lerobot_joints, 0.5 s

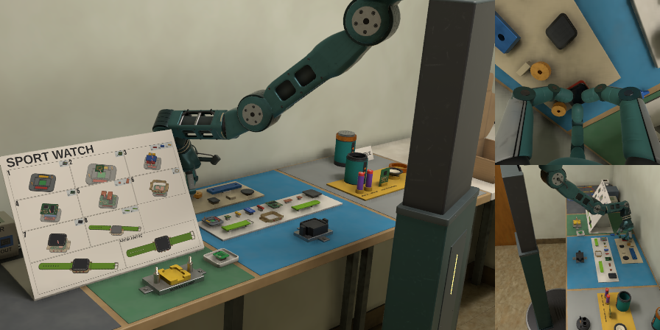R joints -11 41 41 -40 -87 -80, 581 21 22, 0 0 -100, -8 100 0, 16, tips 0 -17 136, 14 8 136, -14 8 136. Torso joints 779. Base. Camera -474 1323 694, 51 -80 -32, -83 -56 5
{"j1.pos": -10.6, "j2.pos": 40.5, "j3.pos": 41.2, "j4.pos": -40.0, "j5.pos": -87.2, "j6.pos": -80.2, "grip.pos": 11, "thumb_x.pos": 0.0, "thumb_y.pos": -16.8, "thumb_z.pos": 136.4, "index_x.pos": 13.9, "index_y.pos": 8.0, "index_z.pos": 136.4, "middle_x.pos": -14.2, "middle_y.pos": 8.2, "middle_z.pos": 136.3, "t1.pos": 779.0, "forward.pos": 0.0, "left.pos": 0.0, "turn_left.pos": 0.0}

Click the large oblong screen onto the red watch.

{"j1.pos": -10.6, "j2.pos": 43.5, "j3.pos": 32.0, "j4.pos": -40.3, "j5.pos": -83.0, "j6.pos": -75.8, "grip.pos": 6, "thumb_x.pos": 0.0, "thumb_y.pos": -15.3, "thumb_z.pos": 135.2, "index_x.pos": 10.3, "index_y.pos": 6.0, "index_z.pos": 134.4, "middle_x.pos": -11.1, "middle_y.pos": 6.0, "middle_z.pos": 134.3, "t1.pos": 778.9, "forward.pos": 0.0, "left.pos": 0.0, "turn_left.pos": 0.0}
